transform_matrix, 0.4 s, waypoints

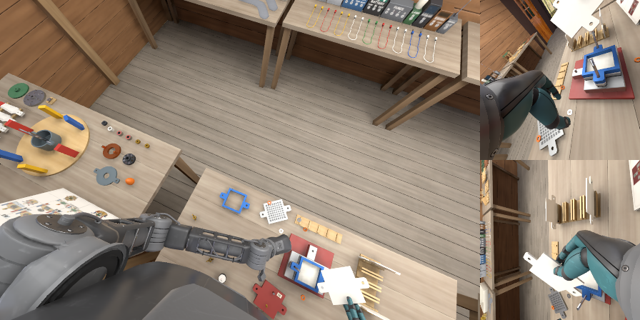R 141 -453 242, 80 57 -20, 24 -61 -76, 0, tips 15 38 124, 21 53 126, 4 52 125, -13 50 122. L 198 -173 144, 6 -2 -100, -58 81 -5, 29, tips 15 -16 124, 15 -77 126, 7 -44 74, -10 -41 66. Base. Camera 208 24 994, 30 15 -94, 44 -90 0
right matrix: 0.551 0.239 0.800 0.141 -0.557 -0.608 0.565 -0.453 0.622 -0.757 -0.202 0.242; gripper: 0.000; thumb: 0.015 0.038 0.124; index: 0.021 0.053 0.126; middle: 0.004 0.052 0.125; ring: -0.013 0.050 0.122
left matrix: -0.811 -0.582 0.057 0.198 -0.583 0.812 -0.018 -0.173 -0.036 -0.048 -0.998 0.144; gripper: 0.029; thumb: 0.015 -0.016 0.124; index: 0.015 -0.077 0.126; middle: 0.007 -0.044 0.074; ring: -0.010 -0.041 0.066
base: 0.000 0.000 0.000

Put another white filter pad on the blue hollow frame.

right matrix: 0.266 0.057 0.962 0.108 -0.904 -0.332 0.270 -0.404 0.335 -0.942 -0.037 0.195; thumb: 0.016 0.053 0.118; index: 0.020 0.043 0.122; middle: 0.004 0.049 0.123; ring: -0.012 0.048 0.120
left matrix: -0.745 -0.667 0.004 0.200 -0.667 0.745 0.003 -0.175 -0.005 0.000 -1.000 0.135; thumb: 0.015 -0.015 0.124; middle: 0.007 -0.043 0.073; ring: -0.010 -0.040 0.065
base: 0.000 0.000 0.001
